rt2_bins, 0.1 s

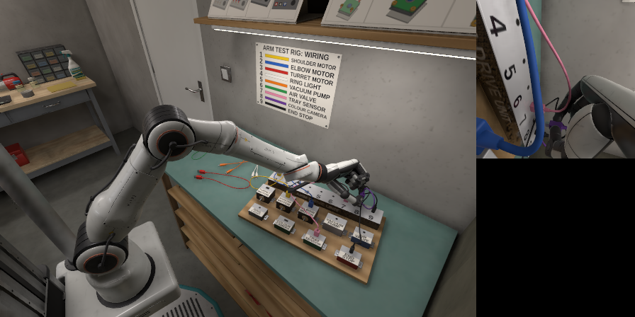R 844 -225 98, 36 -77 -53, 92 40 4, 0, tips 23 52 154, 26 80 157, 10 64 88, -14 62 79, -32 59 72. Base. Camera 207 -505 731, 38 70 -60, 85 -52 -7

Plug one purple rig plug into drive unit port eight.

0 128 129 125 126 129 128 255 128 128 128 128 128 128 128 128 128 128 128 128 128 128 128 128 128 128
